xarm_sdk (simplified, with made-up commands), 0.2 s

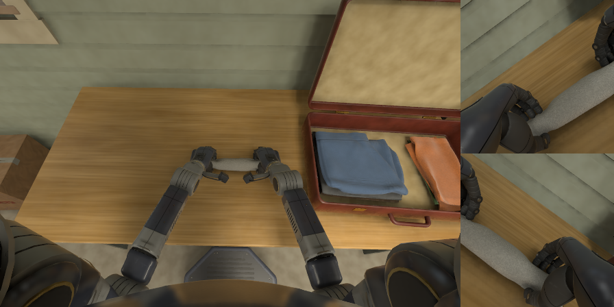R 478 -97 821, 19 15 -97, 97 11 20, 39, tips 15 20 124, 21 74 125, 4 74 125, -12 73 121, -28 76 109. L 478 78 822, 19 -14 -97, -97 9 -21, 34, tips 15 -22 124, 21 -71 125, 3 -72 125, -12 -70 121, -28 -72 110. Base. Head 1 60. Camera 99 1 1560, 50 1 -87, 2 -100 0
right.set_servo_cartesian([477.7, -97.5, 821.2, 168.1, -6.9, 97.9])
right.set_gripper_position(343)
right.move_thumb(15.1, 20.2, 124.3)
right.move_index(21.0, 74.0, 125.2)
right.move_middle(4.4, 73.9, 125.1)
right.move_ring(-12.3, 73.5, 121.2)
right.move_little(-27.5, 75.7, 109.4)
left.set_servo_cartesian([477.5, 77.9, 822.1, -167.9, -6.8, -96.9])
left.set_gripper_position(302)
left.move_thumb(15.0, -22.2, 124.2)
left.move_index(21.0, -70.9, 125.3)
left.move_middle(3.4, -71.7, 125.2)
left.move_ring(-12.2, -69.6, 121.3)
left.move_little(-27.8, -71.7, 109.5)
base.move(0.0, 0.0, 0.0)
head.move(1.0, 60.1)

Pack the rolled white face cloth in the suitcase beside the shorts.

right.set_servo_cartesian([480.3, -97.6, 820.5, 169.2, -6.6, 97.7])
right.set_gripper_position(190)
right.move_thumb(16.1, 35.2, 121.3)
right.move_index(21.0, 67.0, 124.2)
right.move_middle(4.4, 69.9, 124.1)
right.move_ring(-12.3, 69.8, 121.2)
right.move_little(-27.5, 72.0, 109.4)
left.set_servo_cartesian([479.0, 77.9, 821.4, -169.4, -7.0, -96.7])
left.set_gripper_position(141)
left.move_thumb(15.9, -37.2, 121.2)
left.move_index(21.0, -63.9, 124.3)
left.move_middle(4.4, -67.7, 124.2)
left.move_ring(-12.2, -66.3, 121.3)
left.move_little(-27.7, -68.1, 109.5)
base.move(0.1, -0.2, 0.0)
head.move(1.1, 59.9)
